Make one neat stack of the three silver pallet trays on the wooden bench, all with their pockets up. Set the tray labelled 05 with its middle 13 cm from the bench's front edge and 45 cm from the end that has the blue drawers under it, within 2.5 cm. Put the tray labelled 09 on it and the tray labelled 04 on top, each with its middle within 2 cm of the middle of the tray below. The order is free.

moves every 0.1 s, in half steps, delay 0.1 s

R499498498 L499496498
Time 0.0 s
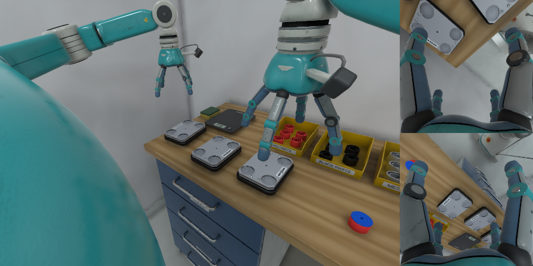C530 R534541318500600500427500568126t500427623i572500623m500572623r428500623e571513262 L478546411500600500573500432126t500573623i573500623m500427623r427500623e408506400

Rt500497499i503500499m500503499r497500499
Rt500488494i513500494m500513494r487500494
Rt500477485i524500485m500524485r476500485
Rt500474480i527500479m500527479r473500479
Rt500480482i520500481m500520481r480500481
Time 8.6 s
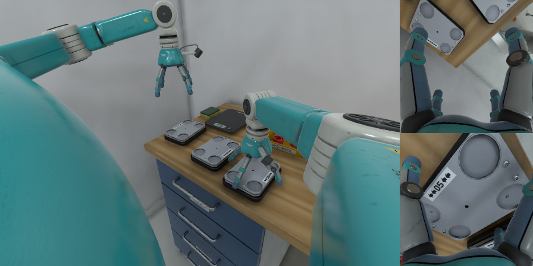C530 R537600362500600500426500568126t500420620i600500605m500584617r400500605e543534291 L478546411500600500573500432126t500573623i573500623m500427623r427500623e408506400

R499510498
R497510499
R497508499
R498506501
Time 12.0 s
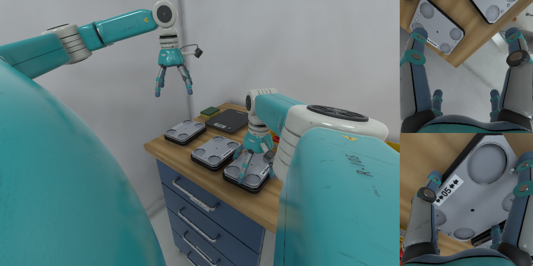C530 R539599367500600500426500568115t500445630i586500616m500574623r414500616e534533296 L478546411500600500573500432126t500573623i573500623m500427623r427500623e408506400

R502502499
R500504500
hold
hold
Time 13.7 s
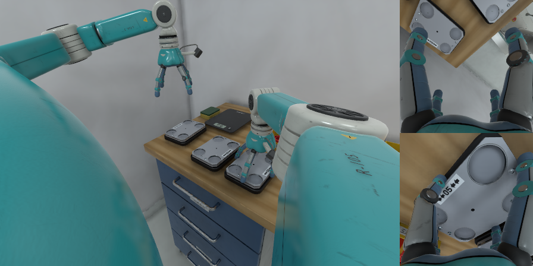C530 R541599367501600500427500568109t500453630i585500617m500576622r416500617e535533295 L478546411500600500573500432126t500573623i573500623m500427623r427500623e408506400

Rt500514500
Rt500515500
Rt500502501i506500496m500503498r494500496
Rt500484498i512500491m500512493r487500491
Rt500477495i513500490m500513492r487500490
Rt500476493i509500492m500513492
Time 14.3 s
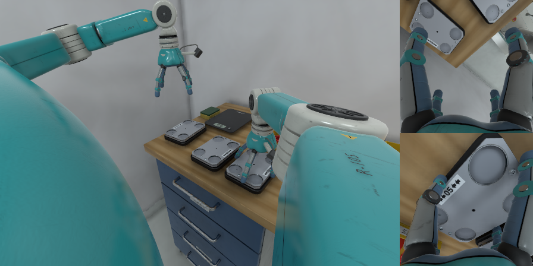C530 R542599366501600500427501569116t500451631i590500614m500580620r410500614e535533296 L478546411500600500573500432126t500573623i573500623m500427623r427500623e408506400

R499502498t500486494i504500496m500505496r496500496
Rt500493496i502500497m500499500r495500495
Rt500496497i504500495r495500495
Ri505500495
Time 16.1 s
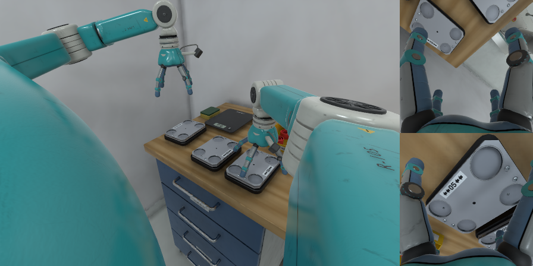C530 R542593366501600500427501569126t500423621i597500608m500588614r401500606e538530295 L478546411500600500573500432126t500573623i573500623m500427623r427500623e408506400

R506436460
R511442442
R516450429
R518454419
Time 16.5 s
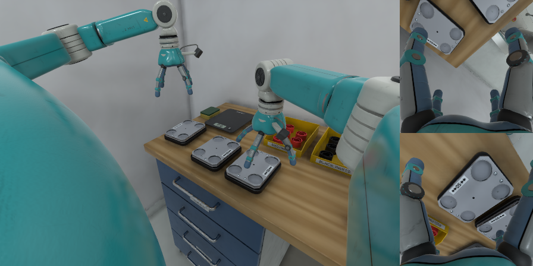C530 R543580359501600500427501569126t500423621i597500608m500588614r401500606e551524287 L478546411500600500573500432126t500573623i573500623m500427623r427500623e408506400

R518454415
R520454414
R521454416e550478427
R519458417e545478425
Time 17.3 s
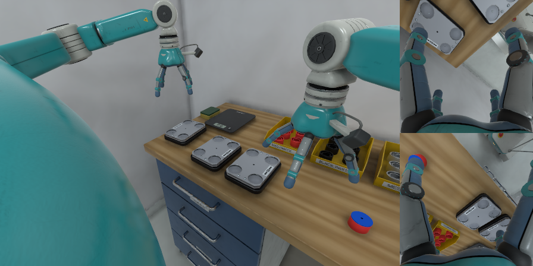C530 R552562324501600500427500569126t500423621i597500608m500588614r401500606e574515255 L478546411500600500573500432126t500573623i573500623m500427623r427500623e408507400

R513466448501498502500
R511474451
R509476461
R505482473
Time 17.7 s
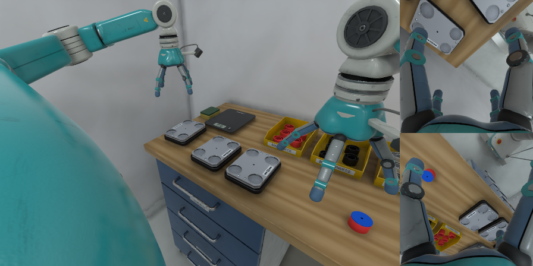C530 R555556312500600501427500568126t500423621i597500608m500588614r401500606e577512244 L478546411500600500573500432126t500573623i573500623m500427623r427500623e408507399

R501488482
R499494489
hold
hold
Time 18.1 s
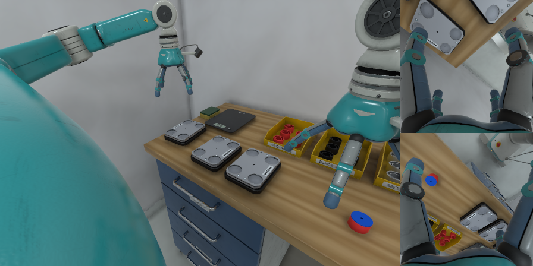C530 R556553308500600501427500568126t500423621i597500608m500588614r401500606e578511240 L478546411500600500573500432126t500573623i573500623m500427623r427500623e408507399

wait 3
Li504500498r496500498
Li511500494r489500494
Li516500491r484500491
Li518500488r482500488
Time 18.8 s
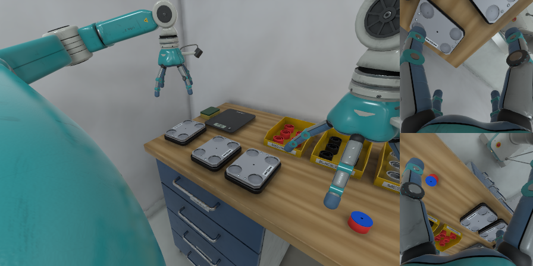C530 R556554308500600500427500568126t500423621i597500608m500588614r401500606e578511240 L478546411500600500573500432126t500573623i577500621m500427623r423500621e408507399

Li514500491r486500491
hold
Li504500497r496500497
hold
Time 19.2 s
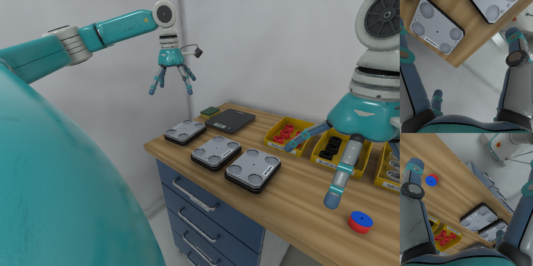C530 R556554308500600500427500568126t500423621i597500608m500588614r401500606e578511240 L478546411500600500573500432126t500573623i595500609m500427623r405500609e408507399

L499498498
L503502497
L509506496
L517514490
L526522486
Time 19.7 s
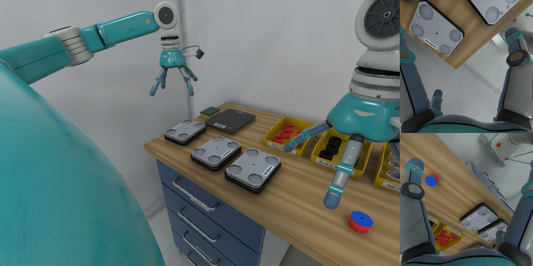C530 R556554308500600500427500568126t500423621i597500608m500588614r401500606e578511240 L479547410500600500573500432126t500573623i596500609m500427623r404500609e409508399

L536530483
L542536481
L546544477
L549548473
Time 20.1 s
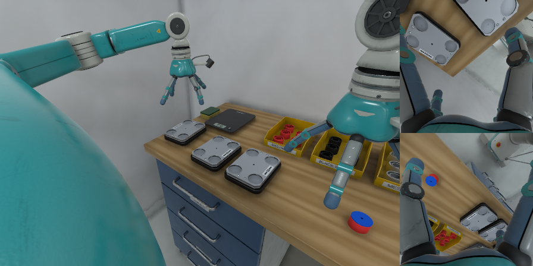C530 R556554308500600500427500568126t500423621i597500608m500588614r401500606e578511240 L488555407500600500573500432126t500573623i596500609m500427623r404500609e415511399

L553552471
L556552472
L556552472
L556552472
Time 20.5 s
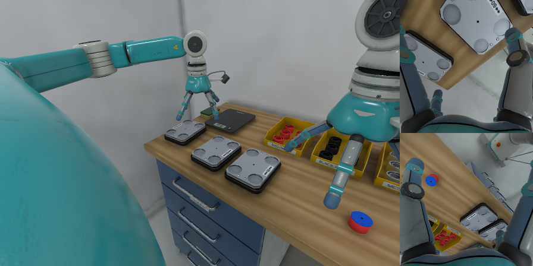C530 R556554308500600500427500568126t500423621i597500608m500588614r401500606e578511240 L499566401499600500573500432126t500573623i596500609m500427623r404500609e426517396

L547554474
L539556475
L527558481
L515558489
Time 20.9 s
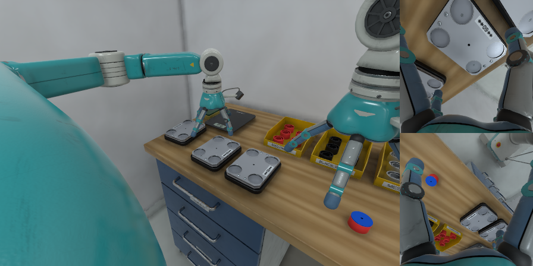C530 R556554308500600500427500568126t500423621i597500608m500588614r401500606e578511240 L509579396500600500573500432126t500573623i596500609m500427623r404500609e436523391

L506552495
L503544497
L499532498
L497520497
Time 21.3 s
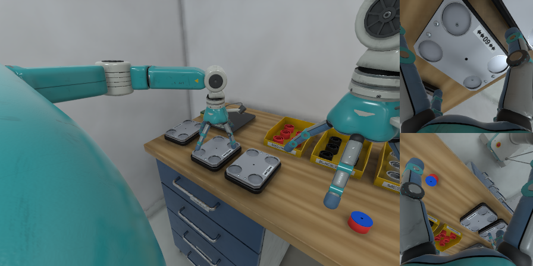C530 R556554308500600500427500568126t500423621i597500608m500588614r401500606e578511240 L511590395499600500573500432126t500573623i596500609m500427623r404500609e439529389

hold
hold
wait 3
L497494499
hold
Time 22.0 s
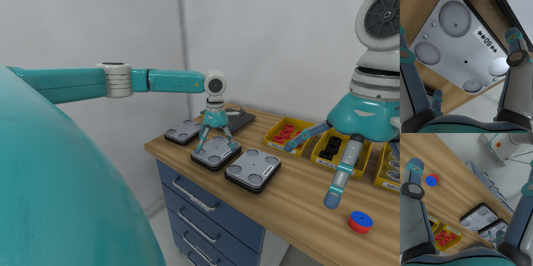C530 R556554308500600500427500568126t500423621i597500608m500588614r401500606e578511240 L511592395500600500573500432126t500573623i596500609m500427623r404500609e439531389

hold
hold
L499498498
L499502498
L499506498
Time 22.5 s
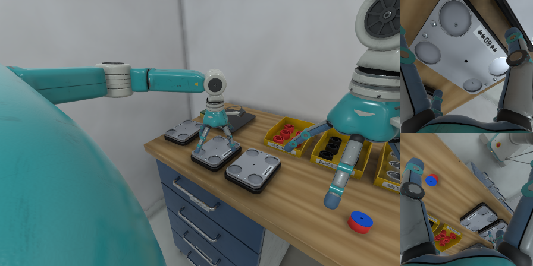C530 R556554308500600500427500568126t500423621i597500608m500588614r401500606e578511240 L511592395500600500573500432126t500573623i596500609m500427623r404500609e439531389

L500508500
L500508500
L498510501
L497510499
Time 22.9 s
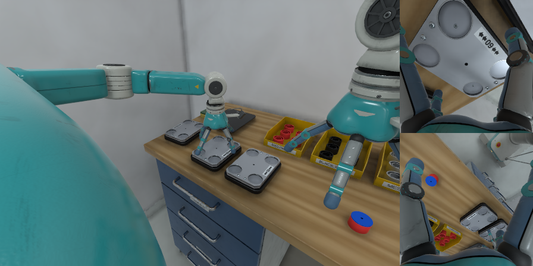C530 R556554308500600500427500568126t500423621i597500608m500588614r401500606e578511240 L511594395500600500573500432126t500573623i596500609m500427623r404500609e439532388

L497508499
L499508498
L499508498502502499500
L497508499
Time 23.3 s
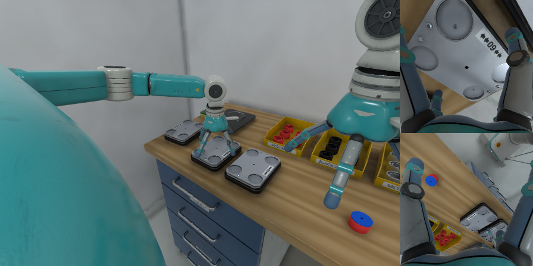C530 R556554308500600500427500568126t500423621i597500608m500588614r401500606e578511240 L511597395500600500573500432126t500573623i596500609m500427623r404500609e439533388

L497508499
L497510499
L499510498
L500508500
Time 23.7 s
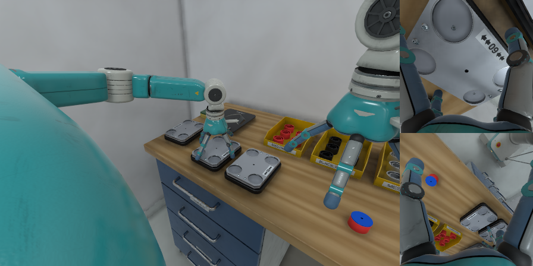C530 R556554308500600500427500568126t500423621i597500608m500588614r401500606e578511240 L510600395500600500572500431126t500573623i596500609m500427623r404500609e439534388

L500506500
L500506500
L500506500
hold
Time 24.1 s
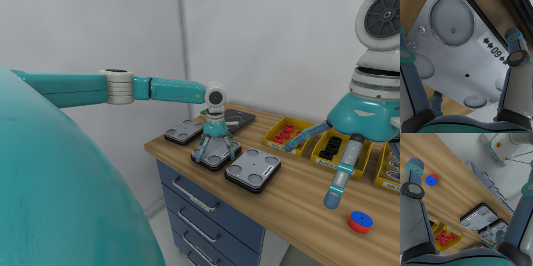C530 R556554308500600500427500568126t500423621i597500608m500588614r401500606e578511240 L511602395500600501572500431126t500573623i596500609m500427623r404500609e440535387

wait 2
Lt500495500m500505500
L499498498
Lt500495500m500505500
Lt500501500m500504500
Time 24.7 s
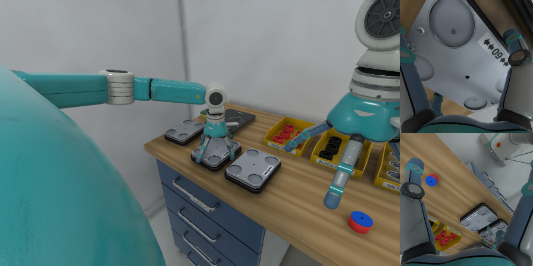C530 R556554308500600500427500568126t500423621i597500608m500588614r401500606e578511240 L511602395500600501572500431125t500570623i596500609m500431623r404500609e440536387

Lt500493502i499500501m500510502r501500501
Lt500480504i496500503m500527504r504500503
Lt500468503i495500504m500543501r505500504
Lt500467502i495500504m500546499r505500504
Lt500467501i495500504m500547498r505500504
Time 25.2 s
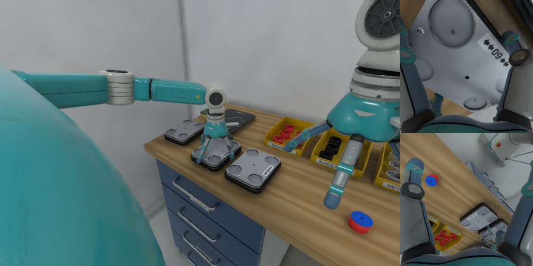C530 R556554308500600500427500568126t500423621i597500608m500588614r401500606e578511240 L511602395500600501572500431120t500568624i593500611m500434624r407500611e440536387

Li495500504r505500504
Li494500504r505500504
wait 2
L497494499
L497492499
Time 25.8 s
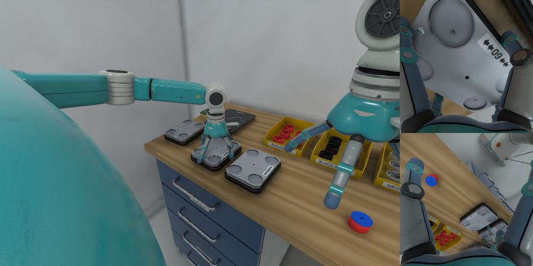C530 R556554308500600500427500568126t500423621i597500608m500588614r401500606e578511240 L511602395500600500572500431119t500567623i589500614m500435624r409500613e440536387

L499488498
L499484498
R498496496 L499478498
L499478498
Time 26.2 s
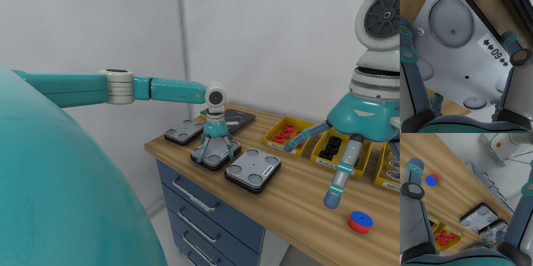C530 R556554308500600500427500568126t500423621i597500608m500588614r401500606e578511240 L511601395500600500572500431119t500567623i589500614m500434624r409500613e440535387

L499480498
L499480498
L499482498
L499486498
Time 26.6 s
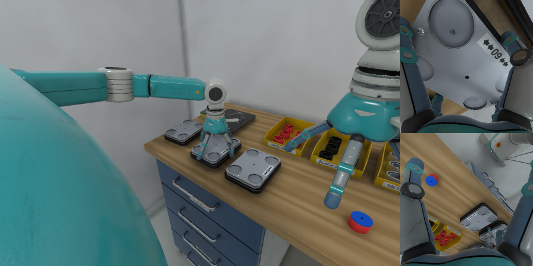C530 R556554308500600500427500568126t500423621i597500608m500588614r401500606e578511240 L511598395500600501572500431119t500567623i589500614m500434624r409500613e439534388

hold
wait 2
L497490499
L499484498
L499478498
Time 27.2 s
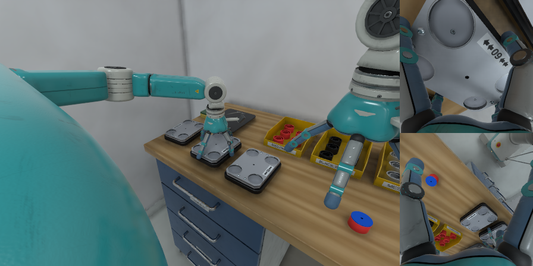C530 R556554308500600500427500568126t500423621i597500608m500588614r401500606e578511240 L511598395500600501572500431119t500567623i589500614m500434624r409500613e439533388

L499472498
L499466498
L500460496
L505458491
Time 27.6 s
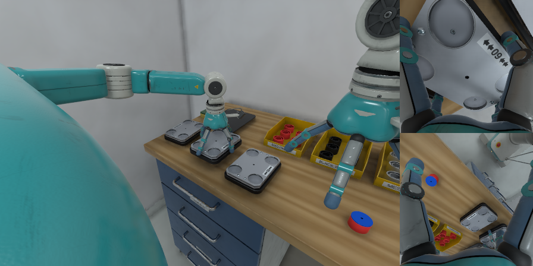C530 R556554308500600500427500568126t500423621i597500608m500588614r401500606e578511240 L511593395500600501572500431119t500567623i589500614m500434624r409500613e439531388

L511458486
L520466477
L528478470
L534486465
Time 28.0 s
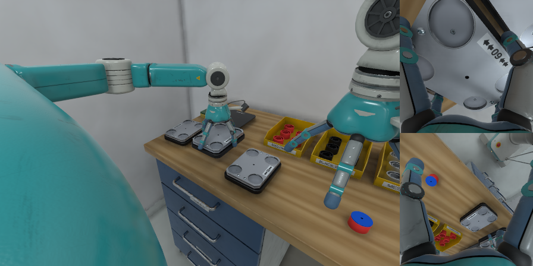C530 R556554308500600500427500568126t500423621i597500608m500588614r401500606e578511240 L513586393500600501573500431119t500567623i589500614m500434624r409500613e441527388

L536490464
L535492462
L535492462
L534492465499500498500
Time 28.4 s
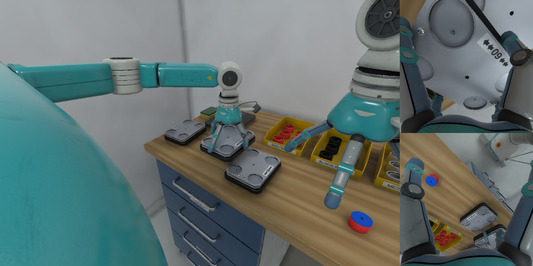C530 R556554308500600500427500568126t500423621i597500608m500588614r401500606e578511240 L521585385500600500572500431119t500567623i589500614m500434624r409500613e449527382

L535492466
L537492466
L536494464
L534494465
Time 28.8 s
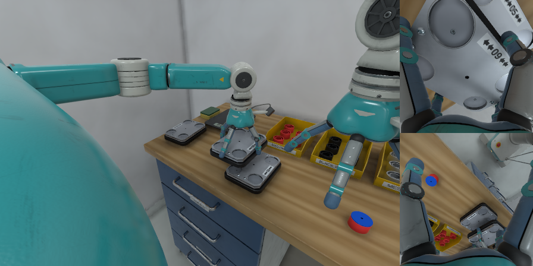C530 R556554308500600500427500568126t500423621i597500608m500588614r401500606e578511240 L529585378500600500572500431119t500567623i589500614m500434624r409500613e457527375

L529494467
L527496472
L523500478
L516504486
